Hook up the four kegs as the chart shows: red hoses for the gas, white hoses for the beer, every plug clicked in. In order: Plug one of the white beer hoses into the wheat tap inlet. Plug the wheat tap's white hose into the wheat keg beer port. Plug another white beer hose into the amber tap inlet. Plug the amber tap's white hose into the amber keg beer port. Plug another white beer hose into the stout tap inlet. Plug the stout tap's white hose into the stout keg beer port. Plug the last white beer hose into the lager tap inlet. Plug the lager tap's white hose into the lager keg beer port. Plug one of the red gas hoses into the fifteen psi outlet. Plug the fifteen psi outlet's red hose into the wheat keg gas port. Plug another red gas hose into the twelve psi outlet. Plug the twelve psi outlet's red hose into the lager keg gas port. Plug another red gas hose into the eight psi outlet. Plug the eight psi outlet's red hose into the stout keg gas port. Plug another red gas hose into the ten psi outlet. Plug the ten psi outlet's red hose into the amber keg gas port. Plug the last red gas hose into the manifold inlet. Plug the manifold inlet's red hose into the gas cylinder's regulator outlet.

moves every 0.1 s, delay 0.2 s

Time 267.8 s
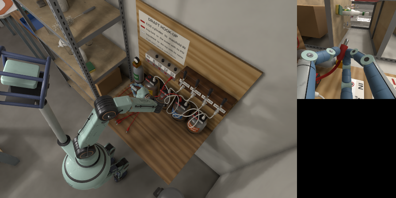C561 R473768429436517575523412541006t500477645i506501648m497502647e446710353

R503439513508509512500
R502438510505508513500
R501438507503507514500
R500440505500506515500
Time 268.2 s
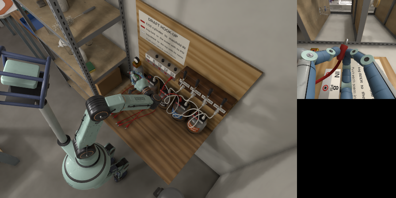C561 R475742436448497585543413523006t500477645i506501648m497502647e438704350

R500441504498505516500
R500442503497504517500
R499442502496503518500
R499444501494503519500
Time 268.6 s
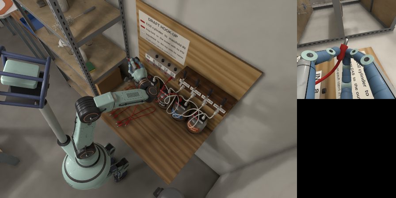C561 R476716439458487590563425519006t500477645i506501648m497502647e427699346

R499446500493503519500
R499448500492503520500
R499450500492503520500
R500451500492504520500
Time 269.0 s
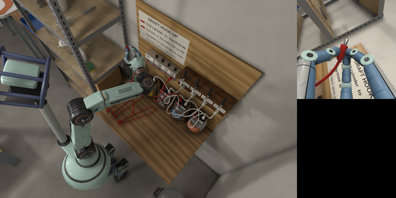C561 R476691440465485593581446522006t500477645i506501648m497502647e420697342

R499453499492504520500t500529484
R499457499493504519500
R499462499494504518500
R499469499496503515500
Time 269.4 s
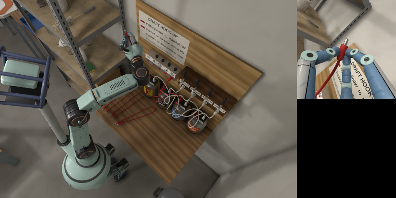C561 R476670440474489596594476523006t500477645i506501648m497502647e417696340

R499478499497503510500
R500488500499502505500
hold
hold
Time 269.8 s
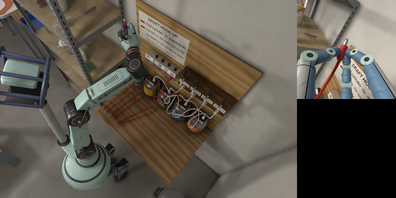C561 R476656440481492598598498519006t500477645i506501648m497502647e417696341

hold
hold
hold
hold
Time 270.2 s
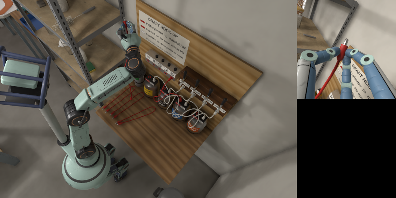C561 R476655440481491598598500519006t500477645i506501648m497502647e417696341

hold
hold
hold
hold
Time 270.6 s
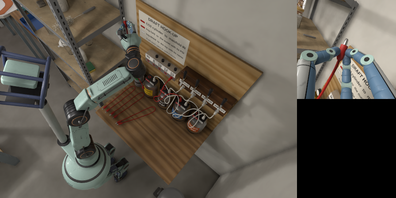C561 R476655440481491598598500519006t500477645i506501648m497502647e417696341

hold
hold
hold
hold
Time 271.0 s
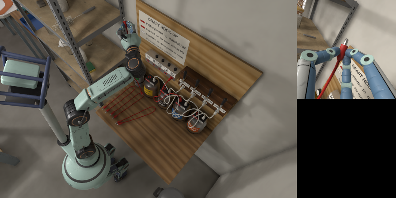C561 R476655440481491598598500519006t500477645i506501648m497502647e417696341

hold
hold
hold
hold
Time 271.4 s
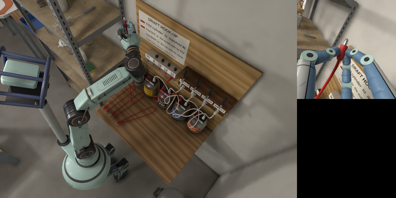C561 R476655440481491598598500519006t500477645i506501648m497502647e417696341

hold
hold
hold
hold
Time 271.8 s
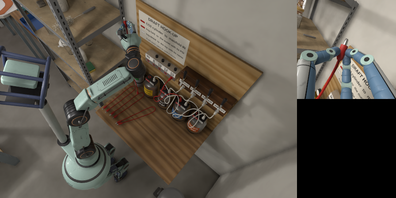C561 R476655440481491598598500519006t500477645i506501648m497502647e417696341

hold
hold
hold
hold
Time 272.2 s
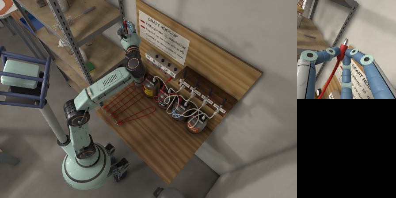C561 R476655440481491598598500519006t500477645i506501648m497502647e417696341

hold
hold
hold
hold
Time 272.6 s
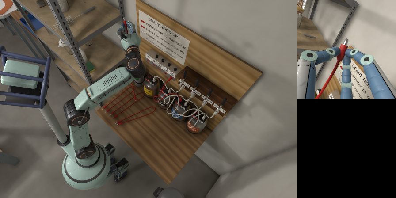C561 R476655440481491598598500519006t500477645i506501648m497502647e417696341

hold
hold
hold
hold
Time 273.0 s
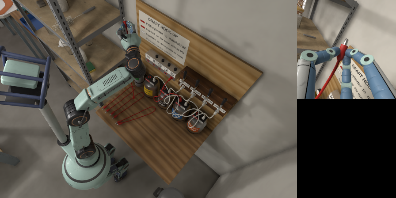C561 R476655440481491598598500519006t500477645i506501648m497502647e417696341

hold
hold
hold
hold
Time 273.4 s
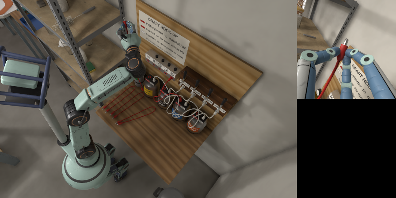C561 R476655440481491598598500519006t500477645i506501648m497502647e417696341

hold
hold
hold
hold
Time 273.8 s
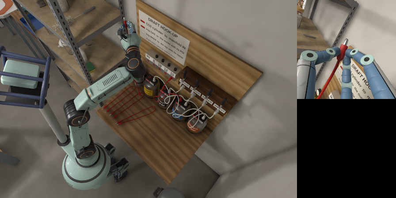C561 R476655440481491598598500519006t500477645i506501648m497502647e417696341

hold
hold
hold
hold
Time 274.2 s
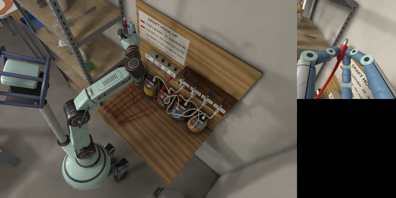C561 R476655440481491598598500519006t500477645i506501648m497502647e417696341

hold
hold
hold
hold
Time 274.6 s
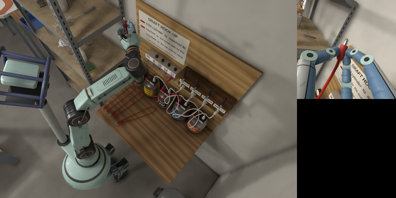C561 R476655440481491598598500519006t500477645i506501648m497502647e417696341

hold
hold
hold
hold
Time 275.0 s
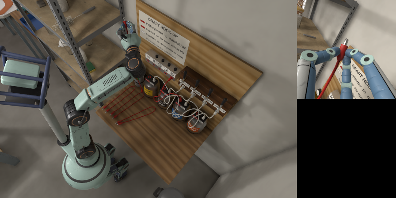C561 R476655440481491598598500519006t500477645i506501648m497502647e417696341

hold
hold
hold
hold
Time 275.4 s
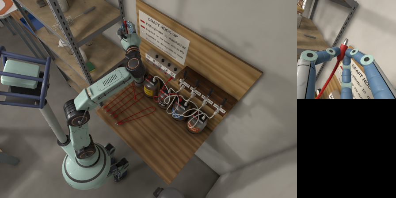C561 R476655440481491598598500519006t500477645i506501648m497502647e417696341

hold
hold
hold
hold
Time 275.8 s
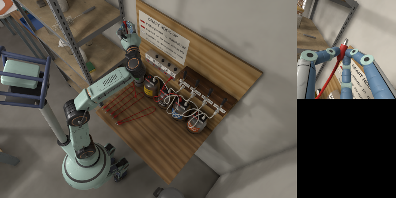C561 R476655440481491598598500519006t500477645i506501648m497502647e417696341

hold
hold
hold
hold
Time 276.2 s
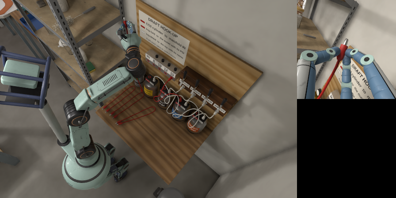C561 R476655440481491598598500519006t500477645i506501648m497502647e417696341

hold
hold
hold
hold
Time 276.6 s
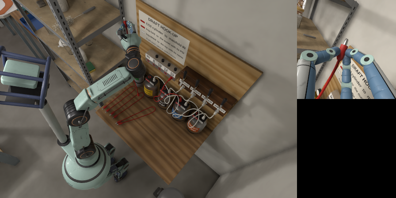C561 R476655440481491598598500519006t500477645i506501648m497502647e417696341

hold
hold
hold
hold
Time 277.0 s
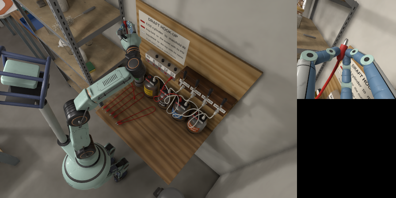C561 R476655440481491598598500519006t500477645i506501648m497502647e417696341

hold
hold
hold
hold
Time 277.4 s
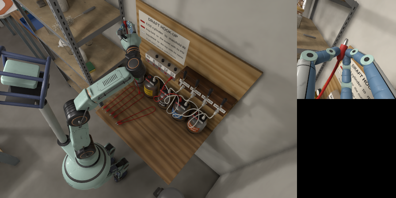C561 R476655440481491598598500519006t500477645i506501648m497502647e417696341

hold
hold
hold
hold
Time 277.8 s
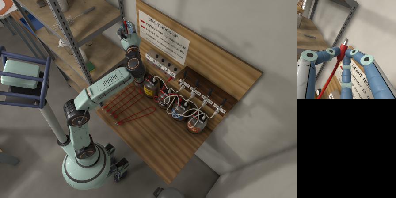C561 R476655440481491598598500519006t500477645i506501648m497502647e417696341

hold
hold
hold
hold
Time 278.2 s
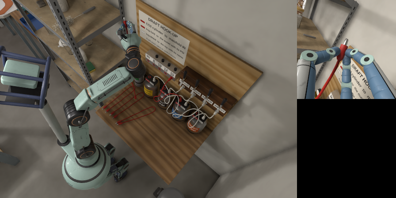C561 R476655440481491598598500519006t500477645i506501648m497502647e417696341

hold
hold
hold
hold
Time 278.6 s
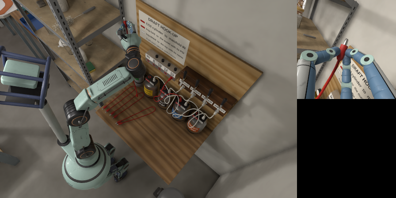C561 R476655440481491598598500519006t500477645i506501648m497502647e417696341

hold
hold
hold
hold
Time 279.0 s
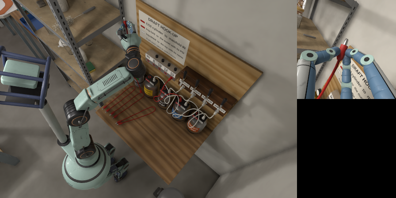C561 R476655440481491598598500519006t500477645i506501648m497502647e417696341

hold
hold
hold
hold
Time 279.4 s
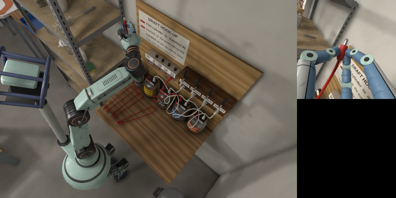C561 R476655440481491598598500519006t500477645i506501648m497502647e417696341

hold
hold
hold
hold
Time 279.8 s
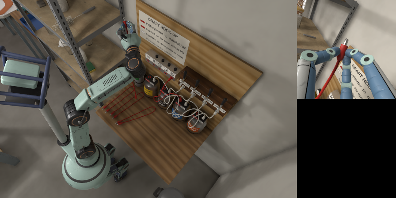C561 R476655440481491598598500519006t500477645i506501648m497502647e417696341

hold
hold
hold
hold
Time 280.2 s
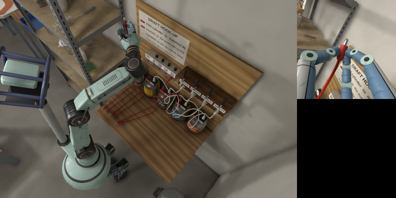C561 R476655440481491598598500519006t500477645i506501648m497502647e417696341

hold
hold
hold
hold
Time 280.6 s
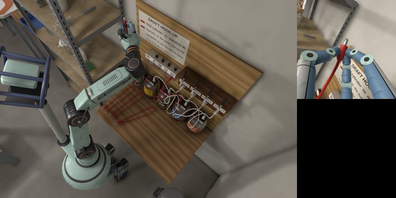C561 R476655440481491598598500519006t500477645i506501648m497502647e417696341

hold
hold
hold
hold
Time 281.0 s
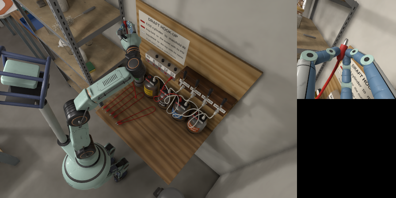C561 R476655440481491598598500519006t500477645i506501648m497502647e417696341

hold
hold
hold
hold
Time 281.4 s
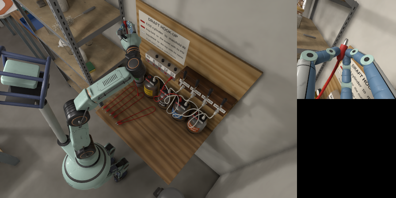C561 R476655440481491598598500519006t500477645i506501648m497502647e417696341

hold
R501505494495502506500
R502511488490504511500
R503517477485506512500
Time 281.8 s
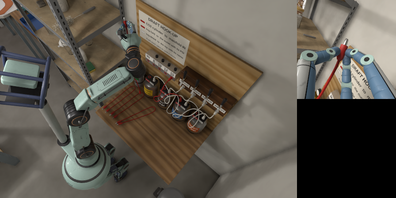C561 R476655440481491598598500519006t500477645i506501648m497502647e417696341

R505520467480509512500
R509521458477511508500
R512520453475511501500
R516518451476510494500
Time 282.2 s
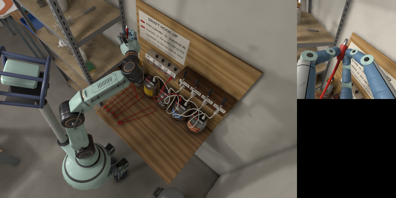C561 R478662430490509599598519508006t500477645i506501648m497502647e412695338

R518516449476509490500
R519514449477508486500
R520514449477506484500
R521516450476504483500
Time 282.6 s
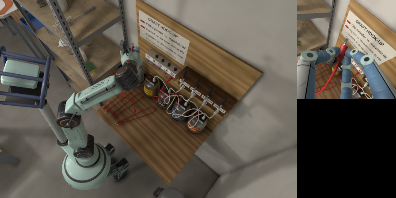C561 R485671409507542590598513487006t500477645i506501648m497502647e410695338

R523520454476503484500
R525528462476503487500
R525537473477502491500
R524547488481503497500
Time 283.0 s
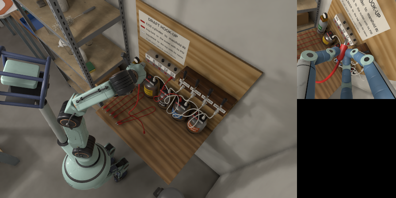C561 R494679386526565571597483481006t500477645i506501648m497502647e412695338

R521553503486505502500
R516555510489508506500
R512557512490510508500
R510555515493513508500
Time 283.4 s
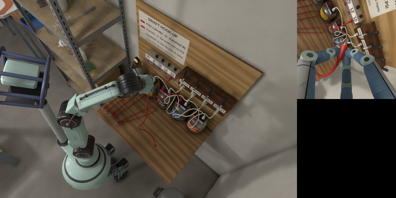C561 R504698380532580551595473482006t500477645i506501648m497502647e411695338

R510553521495515507500
R511545531499515506500
R512538540502514504500
R513531547505512502500
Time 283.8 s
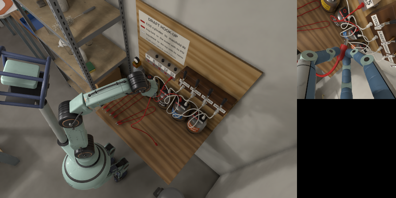C561 R509723386530589535592481467006t500477645i506501648m497502647e412695338

R513527552508511501500
R512524553509511501500
R511524553509511501500
R510526553509511502500
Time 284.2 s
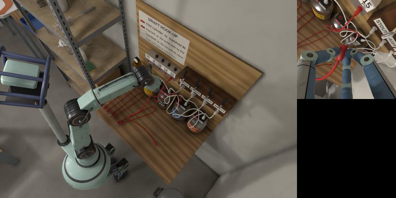C561 R515737406533588534585488448006t500477645i506501648m497502647e419696342

R508530551508510503500
R507535541506508502500
R506538529504505501500
R504534516503502501500
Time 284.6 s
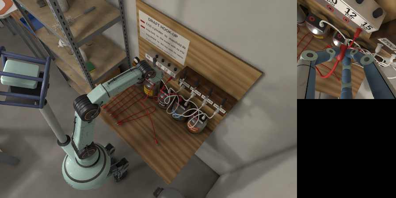C561 R519749428536585538575497434006t500477645i506501648m497502647e428701350

R503528508
R502515503
R501505501t500524488i464482467m533481469
Rt500520490i467484472m529483474
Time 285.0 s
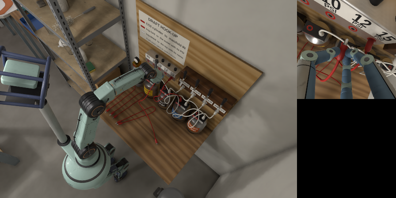C561 R521764437537584539572501431006t500477645i506501648m497502647e432703355

hold
hold
hold
hold
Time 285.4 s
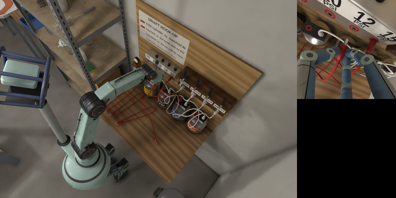C561 R521765437537584540572501431006t500477645i506501648m497502647e432704355

hold
hold
hold
hold
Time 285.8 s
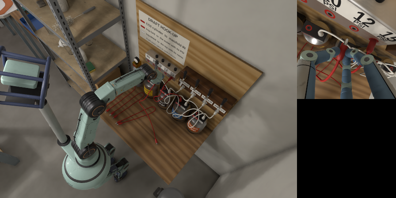C561 R521765437537584540572501431006t500477645i506501648m497502647e432704355

hold
hold
hold
hold
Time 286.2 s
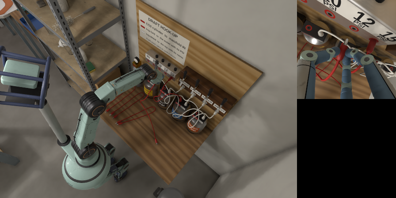C561 R521765437537584540572501431006t500477645i506501648m497502647e432704355

hold
hold
hold
hold
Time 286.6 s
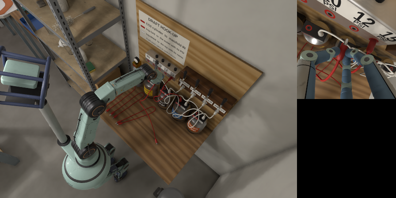C561 R521765437537584540572501431006t500477645i506501648m497502647e432704355

hold
hold
hold
hold
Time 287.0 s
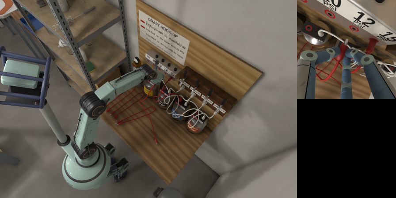C561 R521765437537584540572501431006t500477645i506501648m497502647e432704355

hold
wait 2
R502500502500501501500
R505500505500502501500
R507500506500502501500
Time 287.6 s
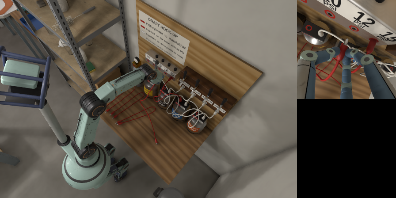C561 R521765437537584540572501431006t500477645i506501648m497502647e432704355

R506500506501502501500
R506500506501502502500
R506500506501502502500
R505500505
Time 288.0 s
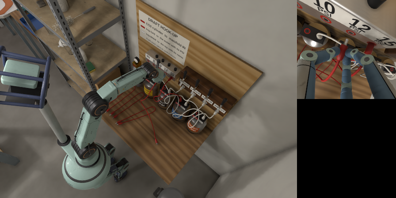C561 R523765439537584539570503429006t500477645i506501648m497502647e435705357

R504500504
R503499503
R502499502
R501500501
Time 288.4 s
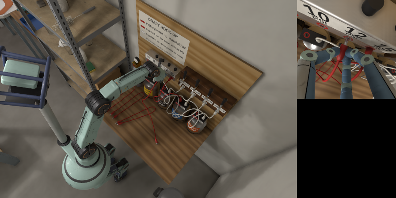C561 R526765441536585539569505427006t500477645i506501648m497502647e437707360

hold
hold
hold
hold
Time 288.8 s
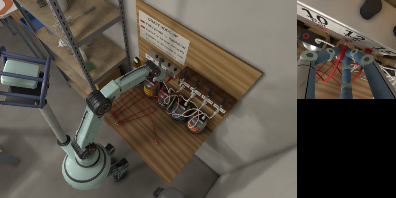C561 R526765442536585539569504428006t500477645i506501648m497502647e438708360

hold
R502500503500500499500
R504500505501500499500
R505500506t500522490i466483470m531482472
